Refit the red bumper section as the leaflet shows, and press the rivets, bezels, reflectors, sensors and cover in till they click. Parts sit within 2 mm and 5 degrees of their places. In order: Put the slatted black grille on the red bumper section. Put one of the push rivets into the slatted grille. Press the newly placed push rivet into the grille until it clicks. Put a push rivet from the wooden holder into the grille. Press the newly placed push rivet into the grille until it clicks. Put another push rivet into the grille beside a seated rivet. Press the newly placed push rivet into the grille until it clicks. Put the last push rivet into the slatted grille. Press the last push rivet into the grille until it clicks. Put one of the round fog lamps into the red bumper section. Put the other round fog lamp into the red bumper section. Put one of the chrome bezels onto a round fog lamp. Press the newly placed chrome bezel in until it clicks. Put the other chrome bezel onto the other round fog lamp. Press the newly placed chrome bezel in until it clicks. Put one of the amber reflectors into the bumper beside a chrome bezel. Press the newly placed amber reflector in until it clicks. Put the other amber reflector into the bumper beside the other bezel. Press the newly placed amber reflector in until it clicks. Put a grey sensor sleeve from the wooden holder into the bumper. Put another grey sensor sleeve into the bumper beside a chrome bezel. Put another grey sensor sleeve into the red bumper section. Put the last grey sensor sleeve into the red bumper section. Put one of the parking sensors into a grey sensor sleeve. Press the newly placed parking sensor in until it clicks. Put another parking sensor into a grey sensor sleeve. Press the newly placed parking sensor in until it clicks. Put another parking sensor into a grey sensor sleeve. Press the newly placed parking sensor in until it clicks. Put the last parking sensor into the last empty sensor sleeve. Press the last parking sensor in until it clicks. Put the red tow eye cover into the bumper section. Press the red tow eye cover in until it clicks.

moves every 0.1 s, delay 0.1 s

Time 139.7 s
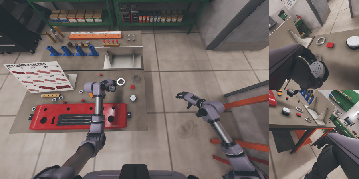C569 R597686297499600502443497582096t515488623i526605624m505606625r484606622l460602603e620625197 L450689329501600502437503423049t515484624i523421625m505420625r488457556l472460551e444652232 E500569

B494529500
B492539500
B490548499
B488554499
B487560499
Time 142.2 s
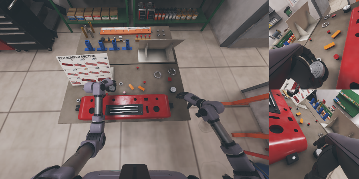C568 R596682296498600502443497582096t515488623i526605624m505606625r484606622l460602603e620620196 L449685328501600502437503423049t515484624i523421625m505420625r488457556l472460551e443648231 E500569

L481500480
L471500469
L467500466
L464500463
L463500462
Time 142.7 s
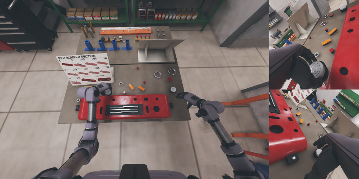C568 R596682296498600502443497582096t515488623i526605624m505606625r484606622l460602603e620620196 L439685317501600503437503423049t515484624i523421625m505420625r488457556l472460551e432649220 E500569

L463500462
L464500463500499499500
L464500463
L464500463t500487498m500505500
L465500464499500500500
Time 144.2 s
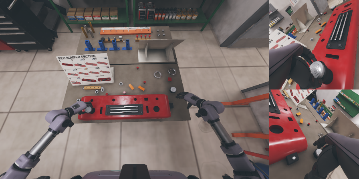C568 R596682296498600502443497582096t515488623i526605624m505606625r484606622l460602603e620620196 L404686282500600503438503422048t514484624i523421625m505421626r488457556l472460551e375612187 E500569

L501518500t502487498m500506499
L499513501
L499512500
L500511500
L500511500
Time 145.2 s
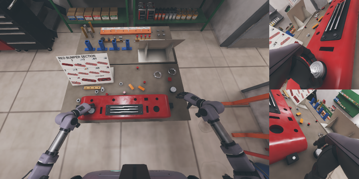C568 R596682296498600502443497582096t515488623i526605624m505606625r484606622l460602603e620620196 L405700282498600506437503422048t515485624i523421625m505422625r488457556l472460551e388627185 E500569

L500500500i500499500m500498500
Lt500501500i500499500
Lt500503500i500497500m500497500
Lt500508500i501494500m500494500r500501503l500501502
Lt500506500i500495500r500501505l500501504
Li500498500r500501505l501502505
Lr500501505l500501505
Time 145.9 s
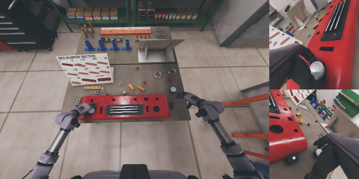C568 R596682296498600502443497582096t515488623i526605624m505606625r484606622l460602603e620620196 L405700282498600506437503422062t514492624i524414625m505415626r488458558l473461553e388627185 E500569

Lt501500500r500501505l500501504
Rr500499500 Lr500501504
Rr502480500l502492504
Rr504448487l508464505
Rr505439457l512440485 Lr500500501
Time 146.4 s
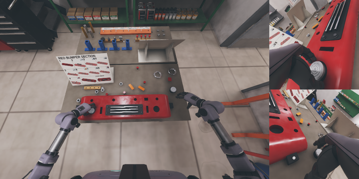C568 R596682296498600502443497582096t515488623i526605624m505606625r484600622l461600604e620620196 L405700282498600506437503422064t515492624i524414625m505414626r489460565l473463559e388627185 E500569

Rr502461448l510449457
Rl504476456
Rr500500486
Rr500500495l500501491
R500500502t500501501i500499501m500498500l500501496 L500498500
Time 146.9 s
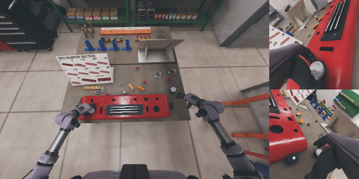C568 R596682296498600502443497582096t515488623i526605624m505606625r489540569l473537564e620620196 L405700282498600506437503422064t515492624i524414625m505414626r489460566l473463559e388627185 E500569

R499502511500499500500t500505501i500495501m500495500 L499485501
R498504523500498500500t500508501i499492501m500492500 L498471505500499500500
R496506536500497500500t500509501i499492500m500490500 L493463519499497499500
R496507543500497500500t500510500i500495498m500490500 L491464532498496497500
R496507547500496500500t500505500i500497498m500495500 L491470535498496497500
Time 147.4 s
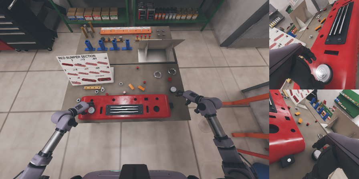C568 R596683304498600502441497581085t515496624i525595627m505598625r489540566l473538560e612629204 L404691284498600505439503421064t515492624i524414625m505414626r489460566l473463559e382621186 E500569

R496507547500496499500t500505500m500495500 L493480527498497497500
R497507544500496499500t500504500i500497500m500496500 L497491514498498498500
R496506541500497499500t500506500m500498500
R497505533500497499500t500514500i499493500m500495500r500501498l500500498
R497503523t500501500i500499500m500499500r500501500l500500499 L500500499
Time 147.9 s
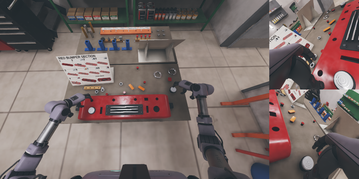C568 R594687327498600502435497576069t515505624i524590625m505589625r489540566l473538560e595638231 L401681296502600502443502418064t515492624i524414625m505414626r489460566l473463559e378621196 E500569

R499502512t500496500r500500501l500500501
Ri500502500l500500501
hold
hold
hold
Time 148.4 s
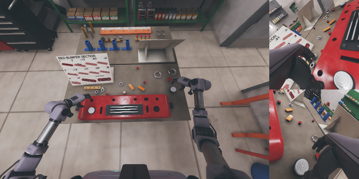C568 R593688333499600502434498575067t515506624i524588625m505588625r489540566l473538560e591637238 L401681295502600502443503418064t515492624i524414625m505414626r489460566l473463559e378620196 E500569

hold
R501500500
hold
hold
hold
R500516500
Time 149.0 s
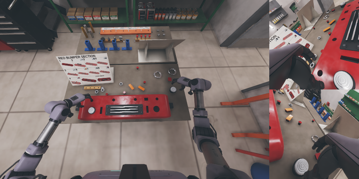C568 R593688333499600502434498575067t515506624i524588625m505588625r489540566l473538559e591637238 L401681295502600502443503418064t515492624i524414625m505414626r489460566l473463559e378620196 E500569

R499531501501499501500
R498539501
R500535500500500500500
R500528499
R500518500
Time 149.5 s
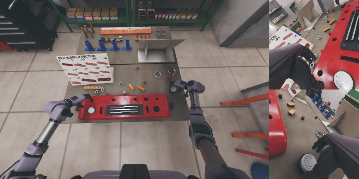C568 R593703334497600502434497575067t515506624i524588625m505588625r489540566l473538559e588637242 L401681295502600502443503418064t515492624i524414625m505414626r489460566l473463559e378620196 E500569

R500509500
R500504500
hold
R500500500t500502500i500499500m500498500
Rt500506500i500495500m500495500
Rt500509500i499492500m500492500
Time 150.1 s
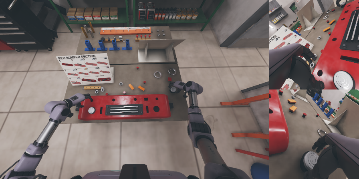C568 R593707334498600502434497575067t515506624i524588625m505588625r489540566l473538559e586637244 L401681295502600502443503418064t515492624i524414625m505414626r489460566l473463559e378620196 E500569

Rt500510500i499490500m500490500
Rt500498500i499490500m500495500
Ri500495500m500500499
Rt500503500i500499500m500499500r500500499
Rt500511499m500497499r500500498l500500498
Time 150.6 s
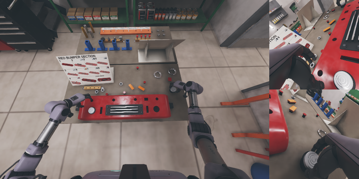C568 R593707334498600502434497575053t515510624i523576626m505579625r489540566l473538559e586637244 L401681295502600502443503418064t515492624i524414625m505414625r489460566l473463559e378620196 E500569

Ri500500499r500500497
Rt501509499i500496499m500496499r500500497l500500497
Rt501509499i500494499m500494499r500500497
Rt501510499m500493499r500500497l500500498
Rt501512499r500500497l500500498
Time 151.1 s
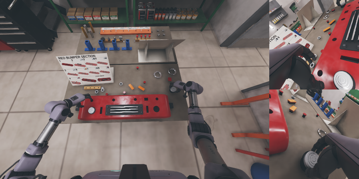C568 R593707334498600502434497575049t515514624i523577625m505579625r489540562l473538556e586637244 L401681295502600502443503418064t515492624i524414625m505414626r489460566l473463559e378620196 E500569

R500499500
R500494500t501513499i500494500m500492499r500501497l500501498
R500486500
R500477500t501513498i499492499r500501498l500501498
R500470500
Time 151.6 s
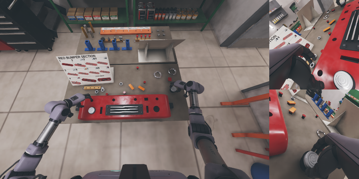C568 R593703334498600502434497575048t515514624i523577626m505577625r488541558l473539553e587637242 L401681295502600502443503418064t515492624i524414625m505414626r489460566l473463559e378620196 E500569

R501464501t501514498r500501499l500501498
R501464501
R500470500
R500478500
R500488500
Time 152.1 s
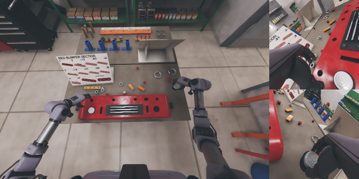C568 R593687334498600502434497575048t515514624i523577625m505577625r488542557l472540551e591637238 L401681295502600502443503418064t515492624i524414625m505414626r489460566l473463559e378620196 E500569

hold
hold
R500500500
R498499499
R490499490
R481500480501500500500
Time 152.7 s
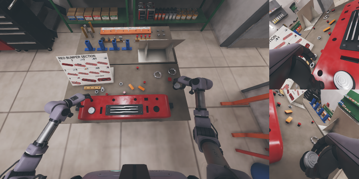C568 R593685333498600502434497575048t515514624i523577625m505577625r488542557l472540551e592636238 L401681295502600502443503418064t515492624i524414625m505414626r489460566l473463559e378620196 E500569

R471501469
R466501465
R463500462500500500500
R464500462
R462500461500500500500
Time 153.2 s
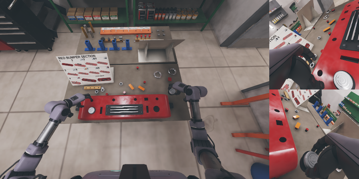C568 R579685319499600503434497575048t515514624i523577625m505577625r488542557l472540551e589643221 L401681295502600502443503418064t515492624i524414625m505414626r489460566l473463559e378620196 E500569

R462501461
R463501462500500500500
R463500461
R463500461500500499500
R465500464 L500500500
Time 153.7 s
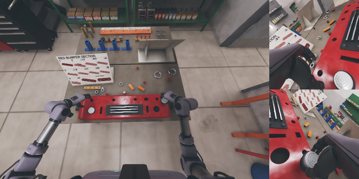C568 R560685299499600504434496575048t515514624i523577625m505577625r488542557l472540551e572649201 L401681295502600502443503418064t515492624i524414625m505414626r489460566l473463559e378620196 E500569

R473500472
R480500479500499500500
R489500489
hold
hold
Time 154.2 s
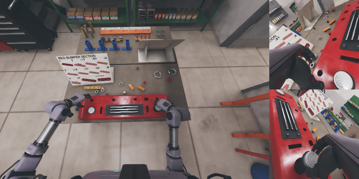C568 R547685285500600505434497575048t515514624i523577625m505577625r488542557l472540551e551649189 L401681295502600502443502418064t515492624i524414625m505414626r489460566l473463559e378620196 E500569

R501500500
R500502499
R500512499
R499522499
R499523499
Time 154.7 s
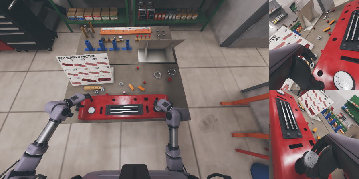C568 R547687285500600504434497575048t515514624i523577625m505577625r488542557l472540551e552649189 L401681295502600502443503418064t515492624i524414625m505414625r489460566l473463559e378620196 E500569

R500517500
R500514500
R500514500
R500514500
R500514500t501511499i500495500m500495499r500501499
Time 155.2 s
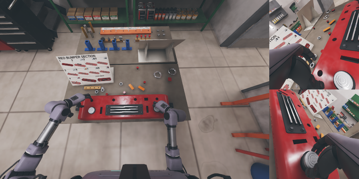C568 R547697285500600504434497575048t515514624i523577625m505577625r488542557l472540551e552649188 L401681295502600502443503418064t515492624i524414625m505414625r489460566l473463559e378620196 E500569

Rt500504500i500498500m500498500r500500499
Rt500499500i500500499m500501500r500499500
R500500500i500501500r500499501
Ri500501500m500501500
Rt500499500i500501500m500501500
Rt500497500i500503500m500503500
Rt500493500i501507500m500507500r500499503l500499502
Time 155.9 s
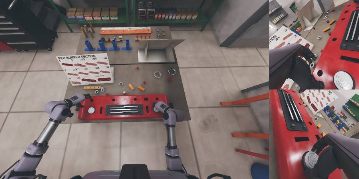C568 R547700285500600504434497575052t515512624i523579625m505579625r488542557l472540551e552649188 L401681295502600502443503418064t515492624i524414625m505414626r489460566l473463559e378620196 E500569

Rt500494500r500499505l500499504
Rt500498500r500499506l501498505
Rr500499505l500499505
R500498500r500500504l500499504
R500490500
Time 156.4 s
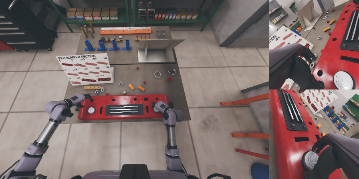C568 R547700285500600504434497575064t515507624i524585625m505586625r489540564l473538557e552649188 L401681295502600502443503418064t515492624i524414625m505414625r489460566l473463559e378620196 E500569

R500482500t500501500
R500479500r500500501l500500501
R500483500
R500489500
hold
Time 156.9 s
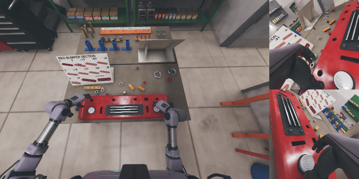C568 R547692285500600504434497575063t515508624i524585625m505586625r489540566l473537559e552649188 L401681295502600502443503418064t515492624i524414625m505414626r489460566l473463559e378620196 E500569

hold
hold
B504499500
B514497500
B528495501
B542493501
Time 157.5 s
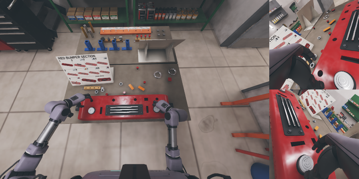C569 R549694285500600504433497575063t515508624i524585625m505586625r489540566l473537560e555651189 L404684295502600502443502418064t515492624i524414625m505414626r489460566l473463559e381623196 E500569

B553492501
B559490501
B562490501
B559490501
B553492501
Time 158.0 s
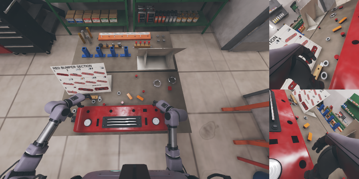C569 R550693285500600504434497575063t515508624i524585625m505586625r489540566l473537560e555651188 L404684296502600502443503418064t515492624i524414625m505414626r489460566l473463559e381622197 E500569

B542493501
B529495500
B513498500
hold
hold
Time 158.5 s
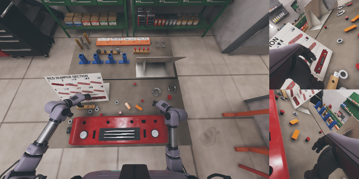C569 R549698284500600504434497575063t515508624i524585625m505586625r489540566l473537560e553655187 L403688295502600502443503418064t515492624i524414625m505414626r489460566l473463559e380627195 E500569

hold
hold
hold
hold
R502500514500495500500t500497500i500503500m500503500
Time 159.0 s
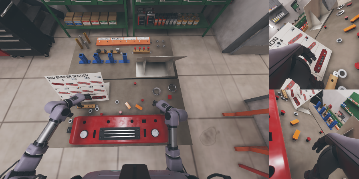C569 R550694282500600504434497575063t515508624i524585625m505586625r489540566l473537560e554651185 L404684292502600502443503418064t515492624i524414625m505414626r489460566l473463559e381623193 E500569

R505500530499490500500t500494500i501506500m500506500
R507499546499486500500t500491500i501509500m500509500
R508499552499484501500t500490500i501510500m500510500
R508500554499483501500t500489500i501510500m500511500
R509500554499483500500t500492499i500505500m500509500
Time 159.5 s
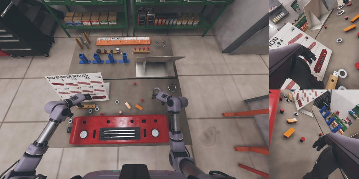C569 R552694301499600503420497559086t515496624i525597625m505597626r489540566l473537560e563654205 L404684292502600502443503418064t515492624i524414625m505414626r489460566l473463559e381623193 E500569

R508499554500483500500i500504500
R507499550500484501500
R507499541500487500500
R505499530500490500500
R502500516
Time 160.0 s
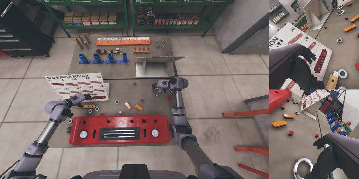C569 R556694325498600501406497535096t514491624i526603625m505604626r489540566l473537560e568647238 L404684293502600502443503418064t515492624i524414625m505414626r489460566l473463559e381623193 E500569

R500500506500498500500
hold
hold
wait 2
R500501499
R499501499
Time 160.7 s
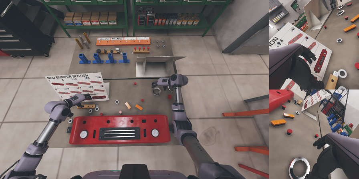C569 R556694328497600501405497532096t514491624i526603625m505604626r489540566l473537560e568644244 L404684292502600502443503418064t515492624i524414625m505414626r489460566l473463559e381623193 E500569

R499500499
hold
hold
hold
R501512500
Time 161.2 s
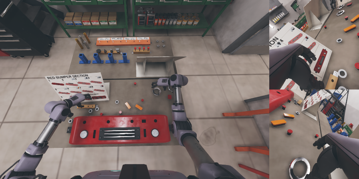C569 R556694328497600501405497532096t514491624i526603625m505604626r489540566l473537560e568644244 L404684292502600502443503418064t515492624i524414625m505414626r489460566l473463559e381623193 E500569

R502525500
R502536500
R501538500
R500534500
R500527500
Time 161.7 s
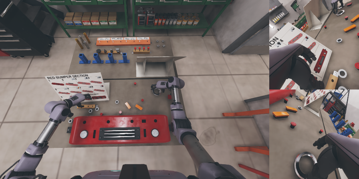C569 R556709328497600500405497532096t514490624i526603625m505604626r489540566l473537560e567643246 L404684292502600502443503418064t515492624i524414625m505414625r489460566l473463559e381623193 E500569

R500519500
R500514500
R500507500
hold
Rt501500500
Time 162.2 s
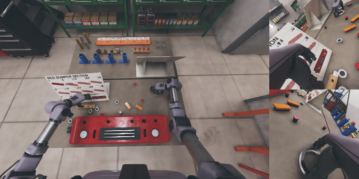C569 R556716328497600501405497532096t515490624i526603625m505604626r489540566l473537560e567641249 L404684292502600502443503418064t515492624i524414625m505414626r489460566l473463559e381623193 E500569

Rt501505501i500498500m500499500
Rt500508501i499495500m500495500
Rt500511501i499492500m500492500
R500501500t500511500i499491500m500490500
R500500500500500500500t500506500i500495500m500490500
R499495500t500501500i500501500m500495500
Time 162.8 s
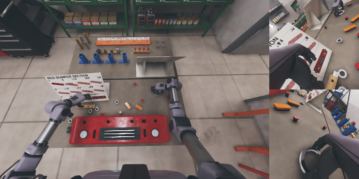C569 R557716328498600501405498532081t515498624i525594625m505595625r489540566l473537560e567641249 L404684292502600502443503418064t515492624i524414625m505414626r489460566l473463559e381623193 E500569

R499487500t500505501i500497501m500499500
R500477500t500511501i500495501m500498500r500500497l500500498
R500470500
R500465500m500496500r500500497l500500497
R500464500t501509501r500500497
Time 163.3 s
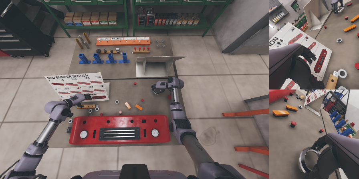C569 R556706328498600501405498532080t514500624i525594626m505595625r489540563l473537558e567643246 L404684292502600502443503418064t515492624i524414625m505414626r489460566l473463559e381623193 E500569

R500469501l500500498
R500478500r500500497l500500498
R500488500
Rr500501497l500501498
hold
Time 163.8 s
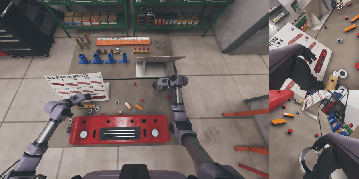C569 R557694328498600501405498532080t515500624i525594626m505595625r489541559l473537555e568644244 L404684292502600502443503418064t515492624i524414625m505414626r489460566l473463559e381623193 E500569

hold
R498500486500498500500r500501499l500501499
R495500470500496500500
R493501454499494500500
R492501447499493500500
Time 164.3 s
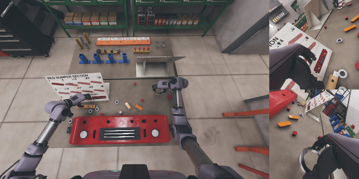C569 R555694320498600501404498529080t515500624i525594626m505595625r488542557l473539553e568646238 L404684292502600502443503418064t515492624i524414625m505414626r489460566l473463559e381623193 E500569

R492500444499493500500
R492500444499493500500
R492500444499492500500
R491501444499492500500
R491501444499492500500
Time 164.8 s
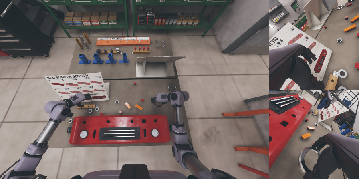C569 R551694291499600500401499516080t515500624i525594626m505595625r488542557l473539553e569653214 L404684292502600502443503418064t515492624i524414625m505414626r489460566l473463559e381623193 E500569

R491501444499492500500
R492500445499493500500
R492500443498493500500
R492500444498492500500
R491500443499492500500
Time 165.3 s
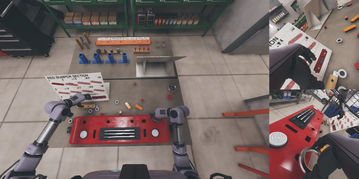C569 R547694262499600499400499503080t515500624i525594626m505595625r488542557l473539553e565652189 L404684292502600502443503418064t515492624i524414625m505414626r489460566l473463559e381623193 E500569

R492501444499492500500
R492501448499493500500
R494500457499494500500
R495499468499496500500
R497500483
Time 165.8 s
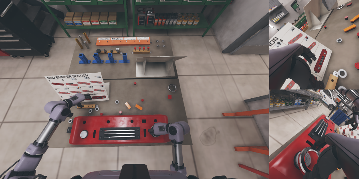C569 R543694237499600498400499491080t515500624i525594626m505595625r488542557l473539553e557644166 L404684292502600502443502418064t515492624i524414625m505414626r489460566l473463559e381623193 E500569

hold
hold
hold
hold
R501507500500499500500
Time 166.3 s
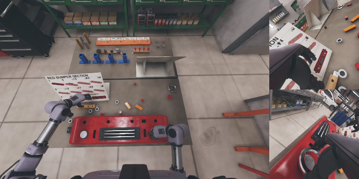C569 R543694234500600498401499490080t515500624i525594626m505595625r488542557l473539553e555643163 L404684292502600502443503418064t515492624i524414625m505414626r489460566l473463559e381623193 E500569

R501514499
R500517499
R500514499
R500512500
R500510500t500506500i500497500m500497500
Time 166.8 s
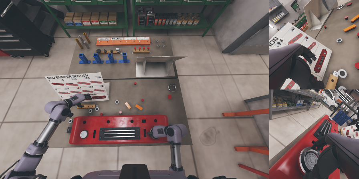C569 R543701234500600498401499489080t515500624i525594626m505595625r488542557l473539553e555643163 L404684292502600502443503418064t515492624i524414625m505414626r489460566l473463559e381623193 E500569

R500506500t500502500i500499500m500499500
R500501500t500499500i500500501m500501500
Ri500501500
R500499500t500499500m500501500
R500499500i500501500m500501500
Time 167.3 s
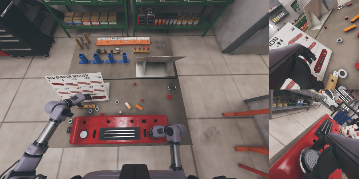C569 R543703234500600498401499489083t515498624i525595626m505597625r488542557l473539553e555643163 L404684292502600502443503418064t515492624i524414625m505414626r489460566l473463559e381623193 E500569

R500498500t500497500i500503500m500503500
R500491500501500501500t500495500i500505500m500505500r500499503l500499502
R499485500502500502500t500504501i500499500m500498500r500498509l500499507
R500488500501500502500t501509500i499494500m500493500
Rt501512500i499490500m500489500
